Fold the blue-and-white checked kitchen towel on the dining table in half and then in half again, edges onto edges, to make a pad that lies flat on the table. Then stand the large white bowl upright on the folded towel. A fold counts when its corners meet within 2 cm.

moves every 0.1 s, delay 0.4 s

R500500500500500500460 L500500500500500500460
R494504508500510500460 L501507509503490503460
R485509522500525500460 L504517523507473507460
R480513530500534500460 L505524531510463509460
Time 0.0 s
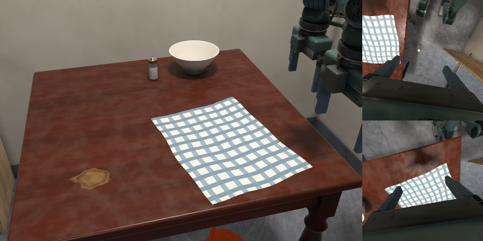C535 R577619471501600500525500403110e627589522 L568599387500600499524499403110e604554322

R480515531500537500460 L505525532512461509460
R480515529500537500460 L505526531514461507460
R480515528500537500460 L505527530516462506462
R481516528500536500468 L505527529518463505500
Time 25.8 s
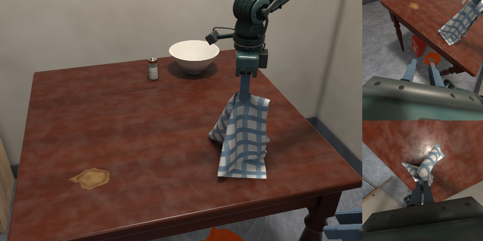C535 R535618448500600500520500598007e596542488 L561626358447567553571500571032e634581268

hold
hold
hold
hold
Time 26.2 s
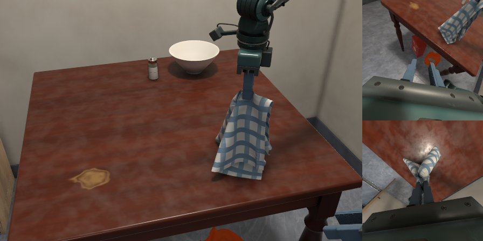C535 R536616445500600500526500597007e596542488 L561626358448567553571500571032e634581268

hold
hold
hold
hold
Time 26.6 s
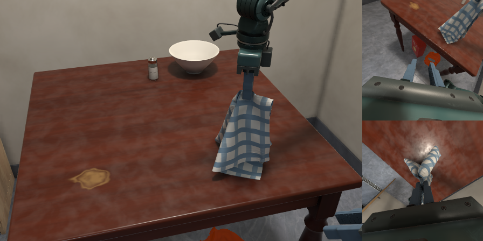C535 R536616445500600500526500597007e596542488 L561626358447567553571500571032e634581268

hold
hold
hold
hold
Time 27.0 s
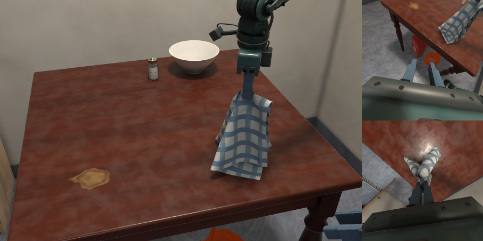C535 R536616445500600500526500597007e596542488 L561626358447567553571500571032e634581268

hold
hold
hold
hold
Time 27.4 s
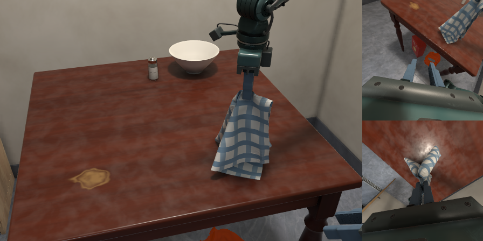C535 R536616445500600500526500597007e596542488 L561626358447567553571500571032e634581268

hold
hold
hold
L506506526501498500500
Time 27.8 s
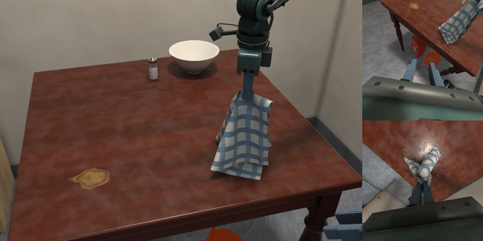C535 R536617445500600500526500597007e596542488 L561626358447567553571500571032e634581268

L512512552501495501500
L514514562501494502500
L513514562501494502497
L511514558502494502497e459526549
L509516556502495502500
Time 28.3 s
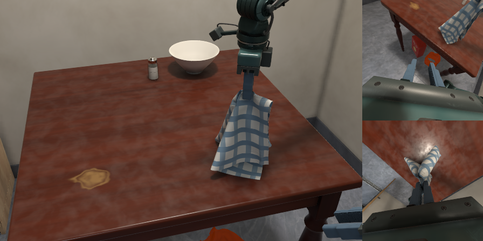C535 R536616445500600500526500597007e596542488 L562627362447567552570500571032e631582270

L504517551501495502500
L500518546501496502500
L497520542502496502500e486522545
L495522540502496502500e490520544
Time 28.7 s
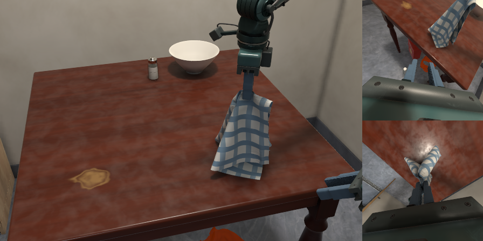C535 R536616445500600500526500597007e596542488 L568633389441564549563500577029e612593288

L494521539501497502500
L494521540501497502500
L494521539501496502500e497509544
L494520537501496502500e495494544
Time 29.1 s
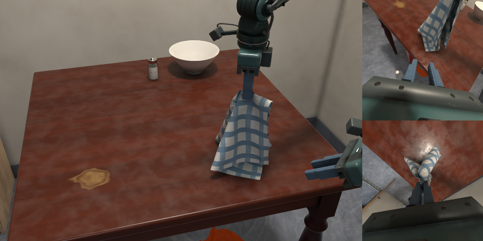C535 R536616445500600500526500597007e596542488 L569641411436561546558500582029e602604310

L496511522e496490526
L498504506e498494508
Le499498499
hold
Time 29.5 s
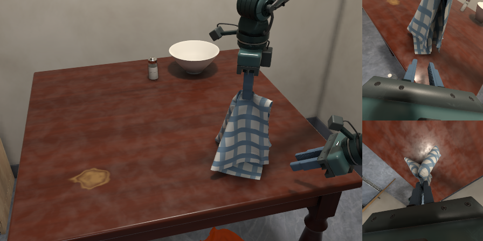C535 R536616445500600500526500597007e596542488 L566651428431559543553500585029e600611330

hold
hold
L491501499501500500496
L482503498
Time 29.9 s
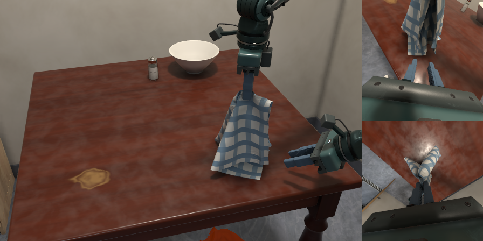C535 R536617445500600500526500597007e596542488 L565654434430558542551500586029e599609337

L478504498
L480503500
L482502503
L483502506
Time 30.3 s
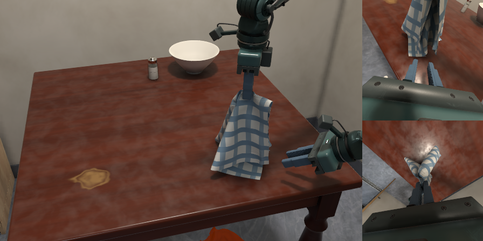C535 R536616445500600500526500597007e596542488 L562654434430557542551499586025e599609336

L484502508e499495512
L486501507e499496511
L492500504
L497500501
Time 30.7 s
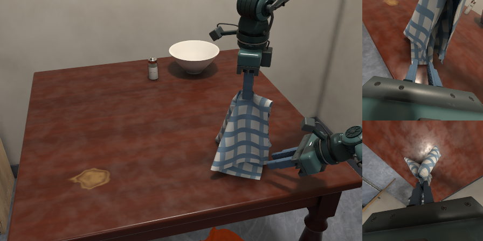C535 R536616445500600500526500597007e596542488 L554655434430557542551499586025e599609337

hold
L500500500500500500497
hold
hold
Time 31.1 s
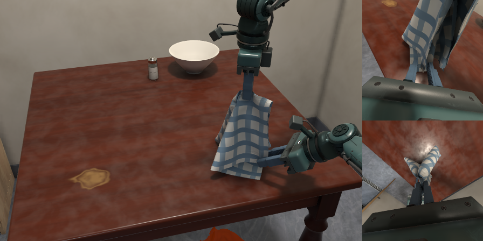C535 R536617445500600500526500597007e596542488 L549656437430557542551499586025e599608341

L500500500500500500497
hold
L500500500500500500497
hold
L500500500500500500497
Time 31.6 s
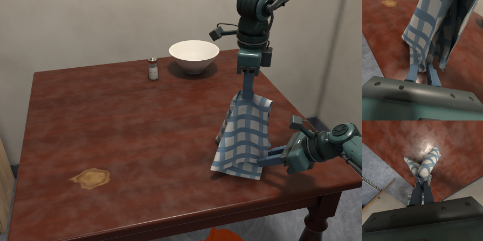C535 R536616445500600500526500597007e596542488 L549656437430557542551499586022e599608341

hold
L500500500500500500497
hold
L500500500500500500497
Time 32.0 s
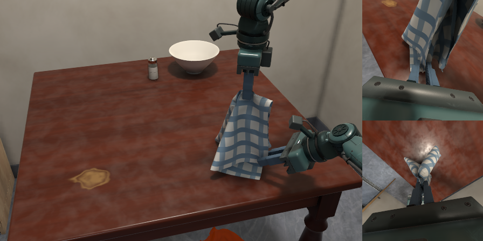C535 R536616445500600500526500597007e596542488 L549656437430557542551499586016e599608341

hold
L500500500500500500497
hold
hold
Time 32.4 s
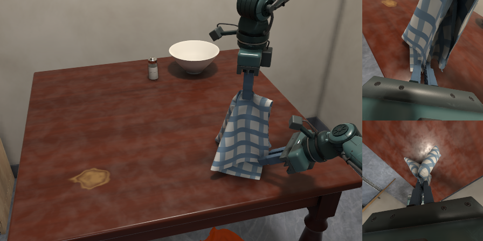C535 R536616445500600500526500597007e596542488 L549656437430557542551499586010e599608341

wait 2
R492495510500495500500 L496484501500503501506
R483489521500491500500 L492469502500505502500
R480488525500490500500 L491464503501506501500
R480489525500489500500 L491464503501506501500e495476494
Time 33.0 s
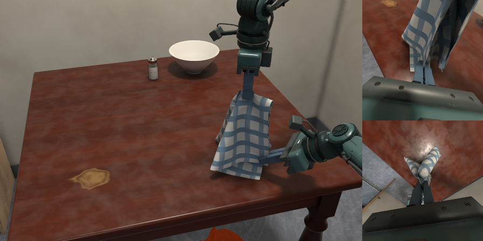C535 R536616445500600500526500597007e596542488 L549656437430557542551499586002e599608341

R479490525500489500500 L490466504501506502500e496476497
R478491527500489500500 L488468508501506502500e497479502
R477494530500488501500 L485471512501506501500e498481507
R476497531500488501500 L482474516502506502500e499485513
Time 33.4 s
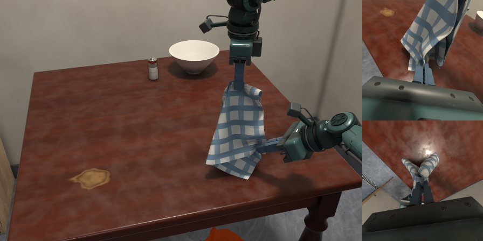C535 R530613453500600500515500599007e595544489 L546645438432556547557500582002e597602339

R475499533500487501500 L480477518502506502500e500487517
R477501532500488500500 L482482520502506502500e502490518
R485505529500490500500 L488490519502505503500e502496518
R494508525500492501500 L497497518503505503500
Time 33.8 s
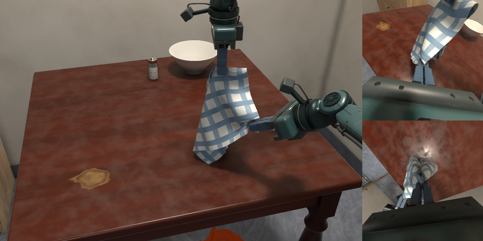C535 R520609464500600500498500600007e592547488 L541631441435554554564500577002e596592339

R507514521500495501500 L509507516503505503500
R516517516 L517515514503504503500
R521519511 L522520511502503502500
R523521507 L523522508502502502500
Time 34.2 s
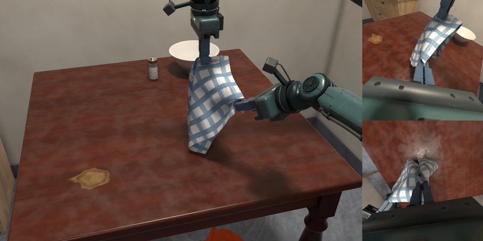C535 R511609478501600500480500598007e586553486 L533624449438550561570500571002e597587347

R522522501 L522522501501500501500
R521521494 L521523495499498499500
R519521488 L519523488498496497500
R518522484 L518523483497495496500e501511488
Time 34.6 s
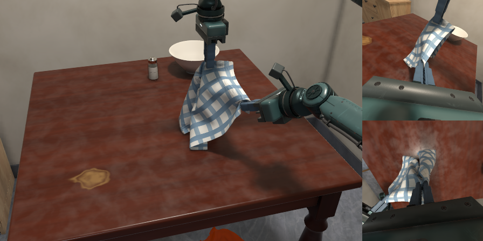C535 R517616486500600500476500597007e592555494 L540629456441545566575500567002e597594349

R518523481500499500500 L518524481496494496500
R517522480e504507507 L517523481496493497500
R516521480500500500500 L517521481497494497500
R515520481 L515519480497494496500
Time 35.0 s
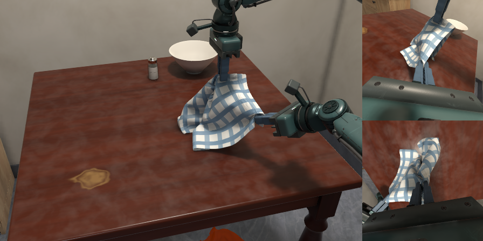C535 R526626484500600500476500597007e599557502 L549639454439546565573500569002e599604345

R514519482 L514517481497494496500
R514518482 L514516481497495497500
R513517482 L513515481497495497500e502506490
R512516482 L513515481498495497500e500500492
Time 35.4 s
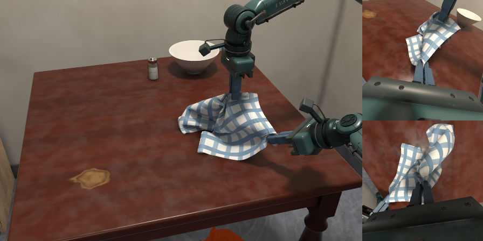C535 R534636476500600500475500597007e601559504 L557648446436552556566500575002e600610340

R513517482 L513515481498495497500e498496493
R512516483 L512513482497495497500e498495494
R507510490 L507508489e499497498
Le499497500
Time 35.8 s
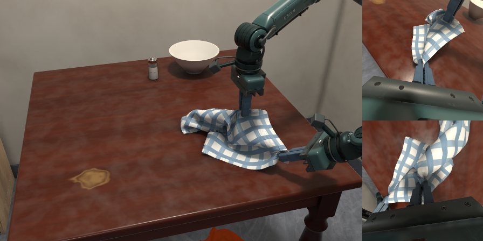C535 R540644467500600500475500597007e600560504 L563655437434558549560500580002e601613335

L500501500500499500500
R500499500
hold
hold
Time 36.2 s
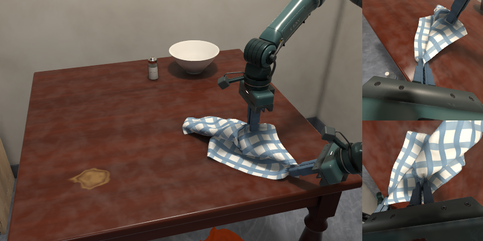C535 R545651461500600500475500597007e598560502 L567661430434561543555501584002e600612333

hold
R499500491 L503500500
R499500482 L505500500e499497501
R499500478501500500500 L505500500e498495502
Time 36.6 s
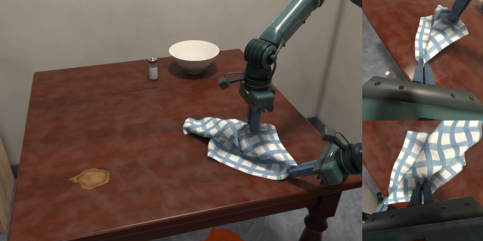C535 R545651461500600500475500597007e598560502 L567661430433561542554501584002e600612333

R499500478 L505499501e498495502
R498500478 L506500501e499496502
R498500478 L506500501e499496502
R498500478 L506500501e499497502
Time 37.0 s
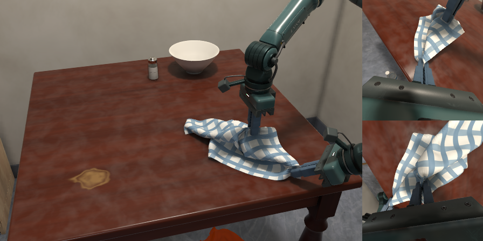C535 R544651456500600500475500597007e595559500 L569661430433561542554501584002e600611333

R499500480 L505500501e499497502
R499499487 L503500500e499498501
hold
L500500500
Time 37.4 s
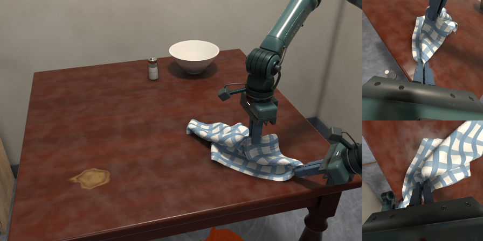C535 R544651446500600500475500597007e590556493 L571661430433561542554501584002e600609334

hold
hold
hold
hold
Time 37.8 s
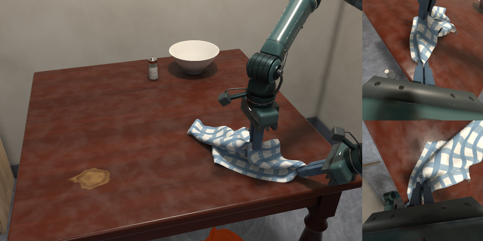C535 R543651441500600500475500597007e587556489 L573661431433561542554500584002e599609335

R500506500 L497502506
R500511500500500500515 L495504511500500500516
L498502509
R500501501500500500526 L501499502500500500526
R500497500 L502498499
R500496500 L502498498
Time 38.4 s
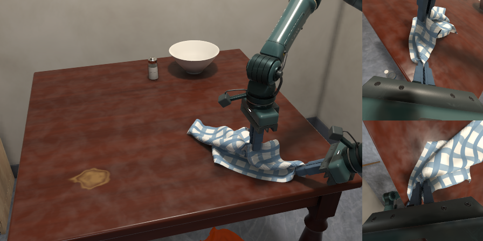C535 R543653441500600500475500597008e586557488 L571662433433561542554501584004e600609337

R500495500 L503497498
R500492501 L505495497
R500485507 L508492495
R501481516500499500497 L509489494
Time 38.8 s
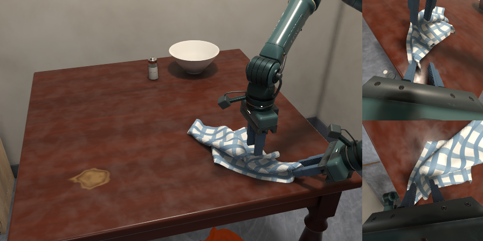C535 R543653441500600500475500597034e587557488 L572661434433561542554501584030e600609337

R501483524500497500500 L509489495
R501489530500494500500 L507491496
R501496536500492500500 L505493497
R501501541500490500500 L503494498
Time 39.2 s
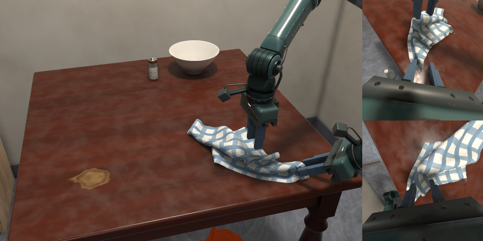C535 R543648444500600500475500597034e589555490 L575659432433561542554500584030e599609336

R501504544500489500500e522519527 L502494499
R501506542500490500500 L501495499500500499500
R500511536500492500500 L500495500499501498500
R499515529500494500500 L499495501499501498500
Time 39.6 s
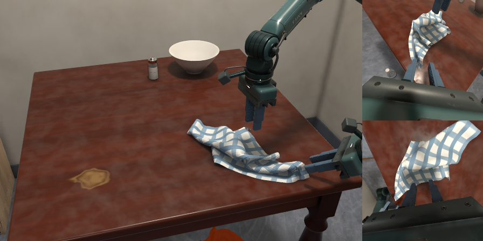C535 R544644458500600500465500594031e597557500 L577655430433561542554501584030e599607334

R500519522 L498496501498501497500e498491503
R500520516501499500500 L498496502498501496500e497488502
R499513509 L499497501499501497500e499495501
Le500499500
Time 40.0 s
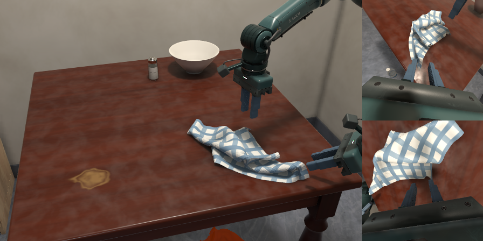C535 R544647475500600499453501588031e605565510 L578652430435563542555500584030e598605333

hold
hold
hold
hold
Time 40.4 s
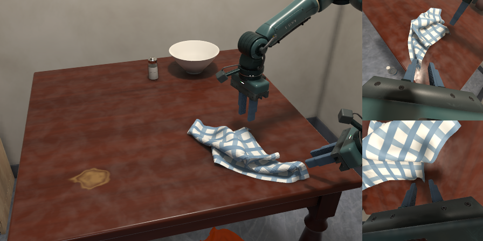C535 R544654482501600500451500587031e606568511 L577651430438567542556500583030e598602334

hold
R500500499
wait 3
R500502500499495501497 L493500491499499500500
R499505499499491501497 L486500483499498499500
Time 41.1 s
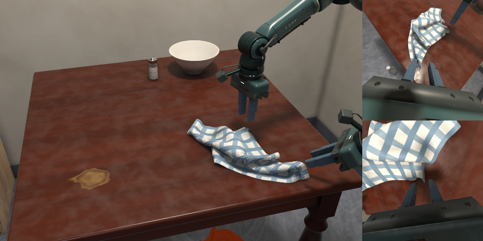C535 R544654481500600500451500587031e606568511 L577651430438567542556500583030e598602334

R499508499500492500497 L487505486
R500510500500495500500 L492512493500499500500
R500511500500498500496 L496515500
R500511500 L498515506
R500510500 L500514510
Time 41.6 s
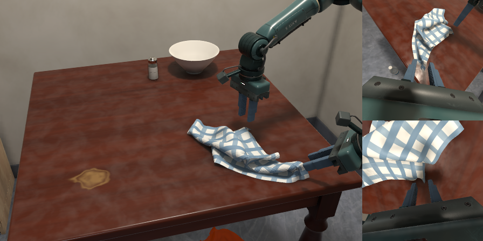C535 R544655481500600499445500583028e606569511 L574651426438567540554500584030e598601330

R500509500 L501512511
R500509500 L502510511
R500509500 L502510509
R500509501 L502511509
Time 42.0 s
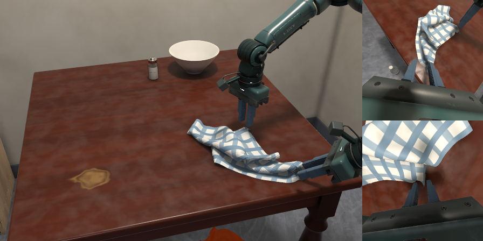C535 R544660481500600500441500581022e604569510 L572657426438567540554500584030e598604330

R500508500 L502510508
R500506500 L502506505
hold
R500500500
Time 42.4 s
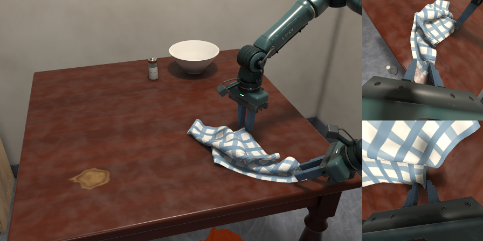C535 R544664481500600500441500581022e602569509 L572662430438567540554500584030e599608335

hold
hold
R500501500 L499501500
R500503500 L498502501
